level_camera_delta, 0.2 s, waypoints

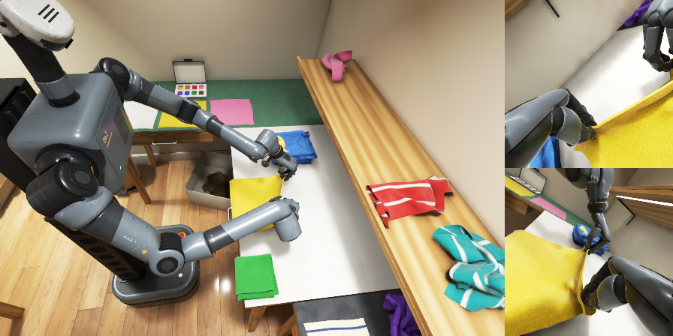R 164 851 472, 1 98 19, 34 -18 92, 0, tips 12 45 123, 23 45 123, 6 57 125, -13 47 121. L 189 853 660, -1 100 0, -99 -1 11, 0, tips 15 -39 124, 24 -51 125, 6 -53 127, -13 -47 121. Base. Camera 1721, 4 77 64, 100 -5 0

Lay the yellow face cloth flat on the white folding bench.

R507510501498500497501t511536480i498482490m500486493r500500500 L508512502502500507500t509458477i498524488m500517490r500500500 B500500500
